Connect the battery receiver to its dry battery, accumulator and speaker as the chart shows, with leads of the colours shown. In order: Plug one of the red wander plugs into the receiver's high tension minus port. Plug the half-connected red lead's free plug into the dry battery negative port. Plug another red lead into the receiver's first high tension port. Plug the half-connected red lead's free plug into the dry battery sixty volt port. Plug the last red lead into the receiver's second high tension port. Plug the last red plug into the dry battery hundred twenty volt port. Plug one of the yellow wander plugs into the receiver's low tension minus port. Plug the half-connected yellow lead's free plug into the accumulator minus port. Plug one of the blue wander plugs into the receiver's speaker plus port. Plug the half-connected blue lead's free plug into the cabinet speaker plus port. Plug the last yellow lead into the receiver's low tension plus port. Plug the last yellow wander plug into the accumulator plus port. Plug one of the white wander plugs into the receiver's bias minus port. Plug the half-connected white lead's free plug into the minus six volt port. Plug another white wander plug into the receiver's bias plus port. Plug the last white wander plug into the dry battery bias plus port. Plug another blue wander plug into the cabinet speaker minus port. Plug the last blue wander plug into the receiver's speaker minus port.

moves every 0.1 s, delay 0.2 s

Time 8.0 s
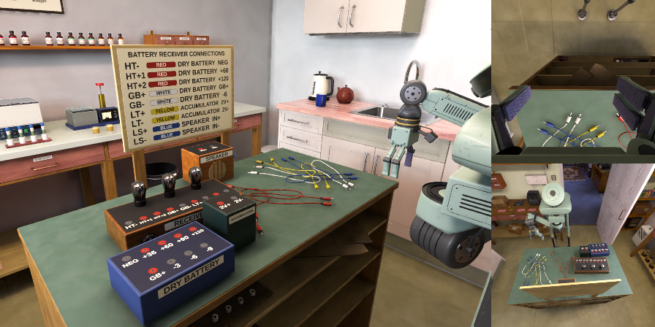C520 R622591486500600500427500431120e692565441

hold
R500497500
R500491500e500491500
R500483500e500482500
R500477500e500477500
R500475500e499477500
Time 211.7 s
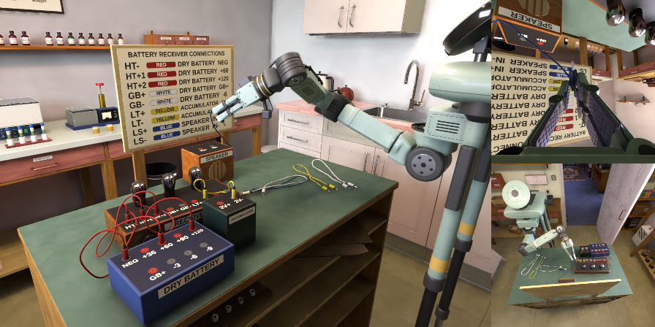C520 R480550484423556532462500408010e573550531

R480546465497499493500e480519471
R488553478497499494507e486524486
R500552488497499496500e493524501
R510546492498500497500
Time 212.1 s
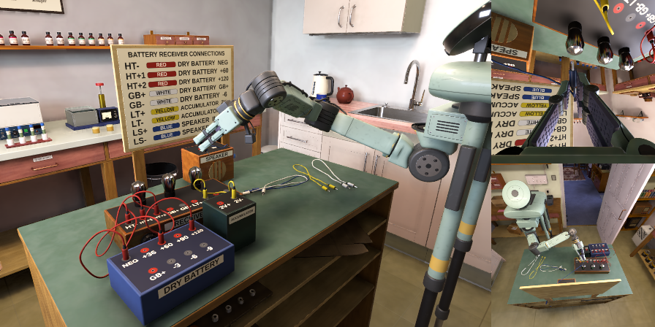C520 R470571466431566529462501407010e563558518

R514534495
R512523496
R506512498
R502504500
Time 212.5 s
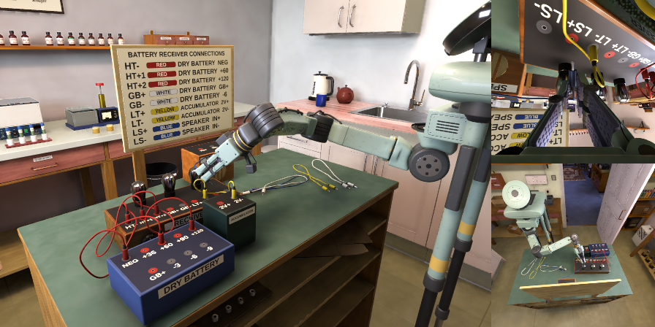C520 R475587463432568528462500407011e563566521

hold
hold
R500496501500500500490
R502490502
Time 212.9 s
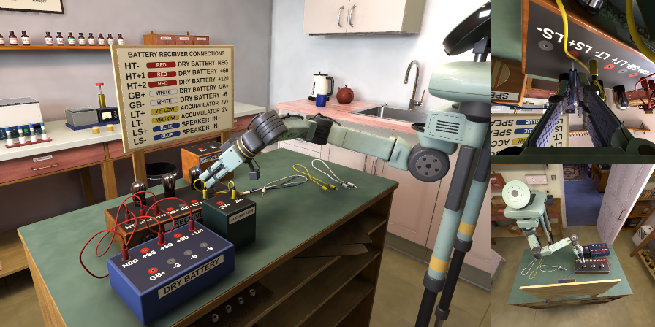C520 R475588463432568528462500407011e563566521

R504483503
R506476505500500501500e505486504
R510471508e507484507
R515468510501500502500e508483508
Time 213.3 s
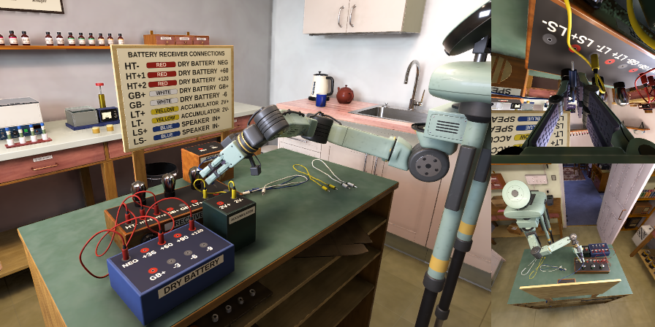C520 R476583464432568528462500407010e564563522

R521468514501501502500e511484513
R528469517501501502500e515485519
R534468520502500503500e518485523
R537468522502500504500e520487525
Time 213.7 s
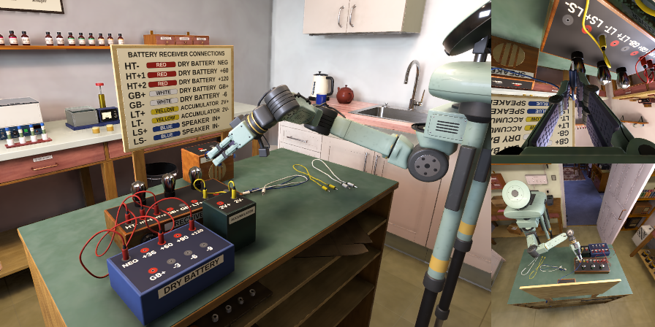C520 R484569469430566529462499408010e569556529

R538470522502501503500e521487524
R539471523502501503500e523487523
R540470523502500503500e525486522
R541472522501500503500e533479524
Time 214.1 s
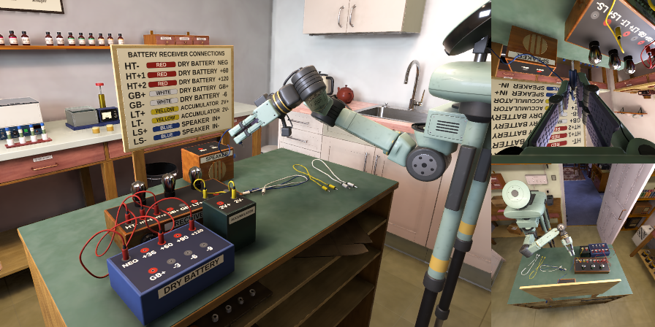C520 R501555479427561530462500408010e578550540

R542476521501501502500e534479522
R544478520501501502500e532486520
R544480520501500502500e538484520
R544481519501500502500e538486519
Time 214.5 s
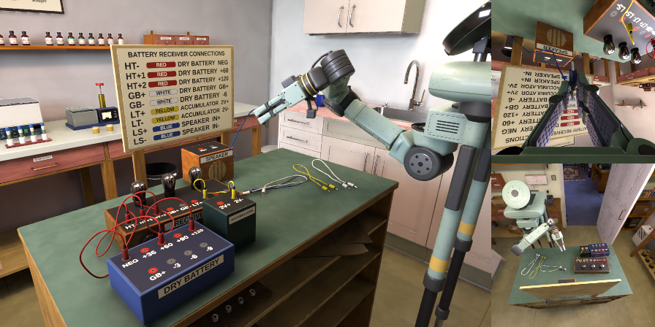C520 R521542489423556531462500408010e592543550

R545481519e540488517
R544483519501501501500e544488516
R544483519501501502500e550487515
R543483518e552489513
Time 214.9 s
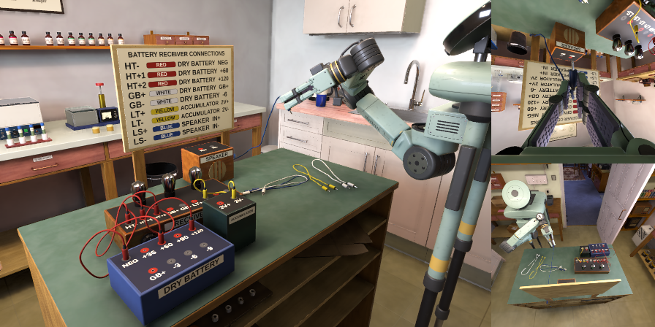C520 R538535497422554532462500407010e611538558

R540484516501500501500e548493510
R535486514501500501500e543496507
R525490510e536496504
R515493507e522498502
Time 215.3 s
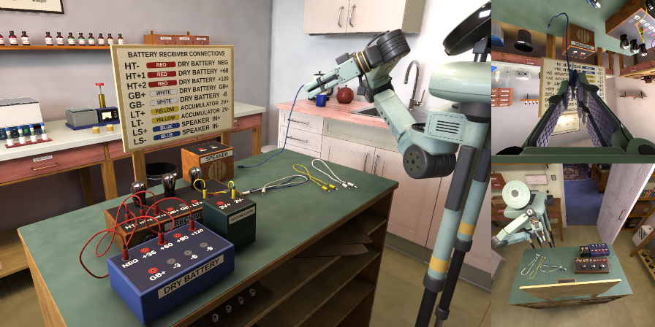C520 R558528505420551533462500408010e631535563

R506497504500500500500
hold
R500500500
hold
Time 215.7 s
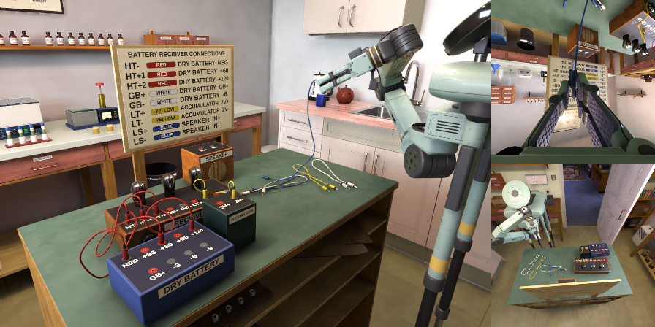C520 R562526507420551533462500407010e637534564

hold
hold
hold
hold
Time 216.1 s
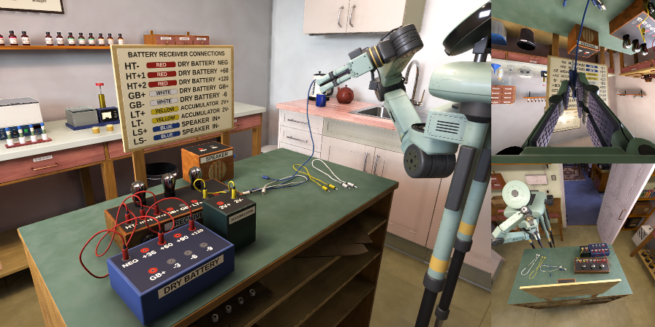C520 R562526506420551533462500408010e637534564

hold
hold
R490505496
R478509490
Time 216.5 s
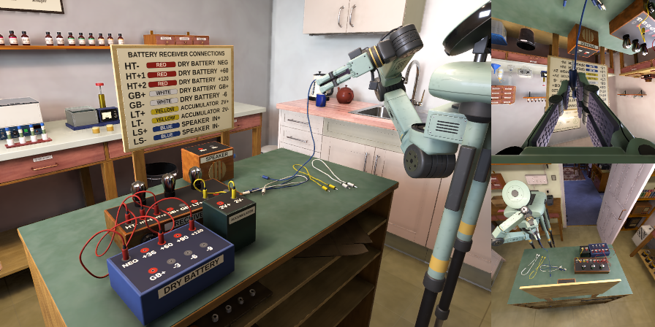C520 R562526506420551533462500408010e637534564

R465513484499500499500
R457515481499500498500
R451518478499500497500e459491484
R446521476498499497500e439506484
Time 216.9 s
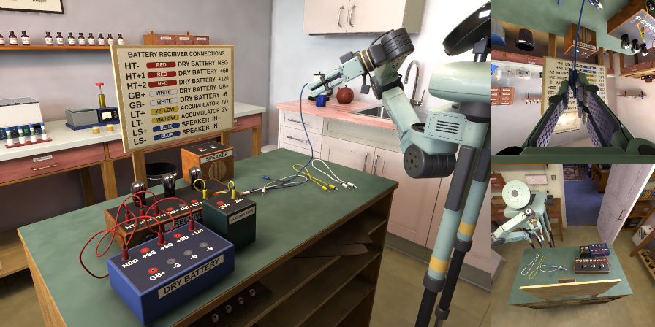C520 R548531501422553533461500408010e629529559

R445522475498499498500e436514483
R445523475499500498500e441515479
R445523475499499498500e446517477
R446523476499499498500e450520476
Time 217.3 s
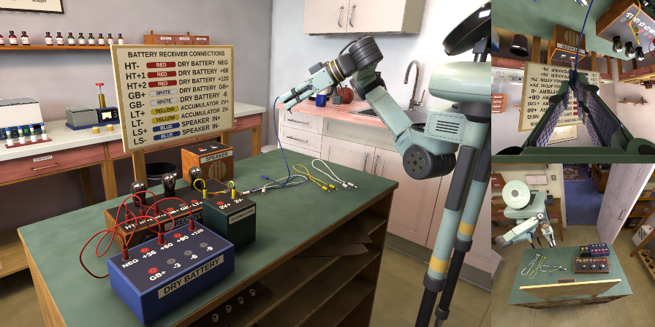C520 R527539491424557532461500408010e603533550

R446523476499499497500
R444523475498499497500
R445522475498499498500
R445523476499499498500e462524466
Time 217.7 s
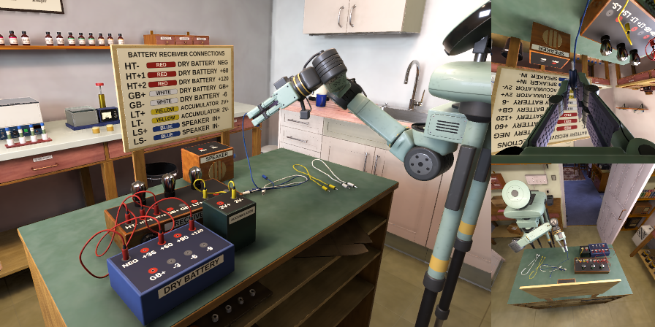C520 R503550481427561531461501408010e583539538

R444524475499500498500
R447527476498500497500
R461536482498499498500
R477548488499499498507e487523490
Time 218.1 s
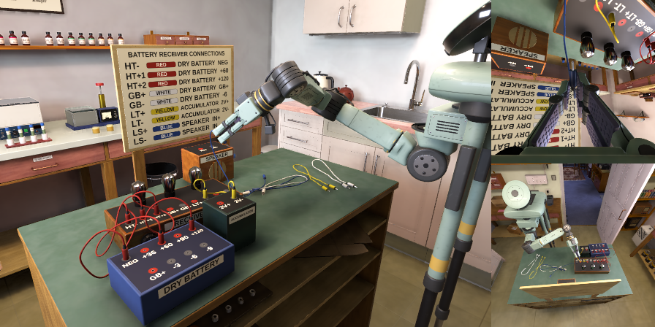C520 R476561469431566530461500408010e568548521

R495551492499499499500e493522503
R509544493499499499500e497520509
R513533495e499515509
R511524496e500510506
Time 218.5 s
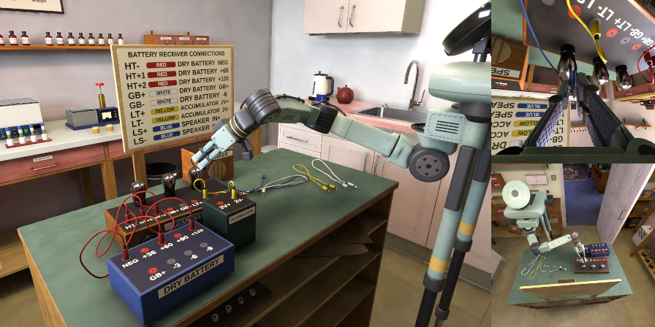C520 R472579465432567528462500408011e564558521

R507513497
hold
hold
hold
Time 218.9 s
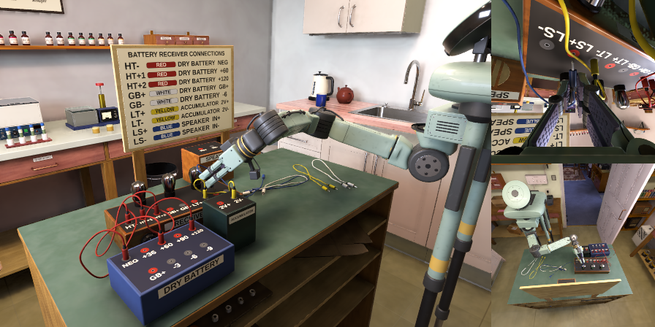C520 R476588463432568528462500407011e564561522

hold
R496501503
R492503506
R494505505
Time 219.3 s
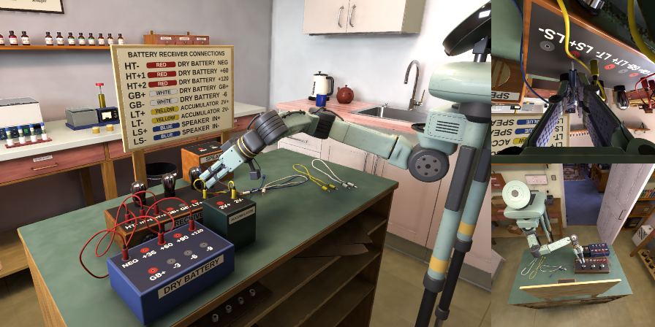C520 R475588464432568528462500408011e564561522

R498505501
R501503499
R504501497
R511500490
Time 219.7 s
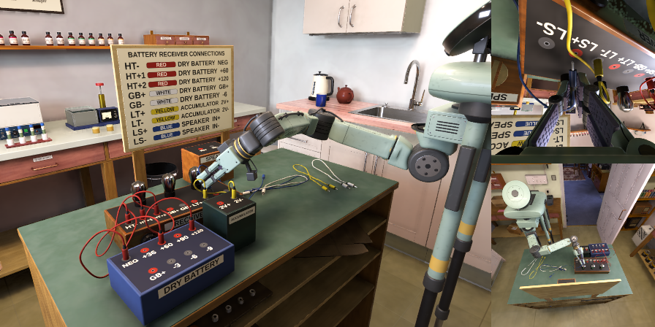C520 R473590465432568528462500408011e564562522

R517500483
R516500484
R510500490e499496496
R500499499e501494499
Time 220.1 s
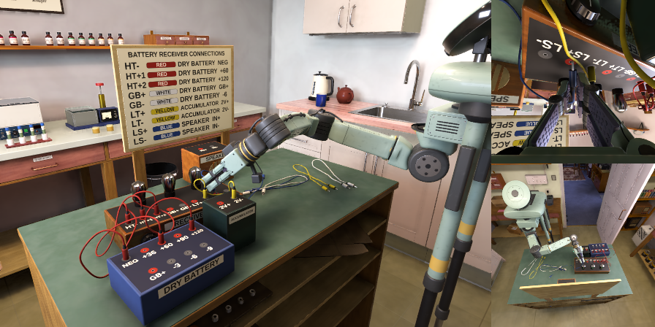C520 R479590459432568528462500407011e563562521

R492498508e501498502
R487496513
R487496512
R492498507
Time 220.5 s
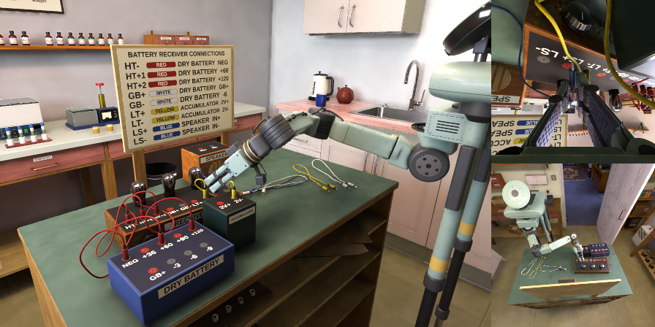C520 R477589461432568528462500408011e564561521

hold
hold
hold
R502502498
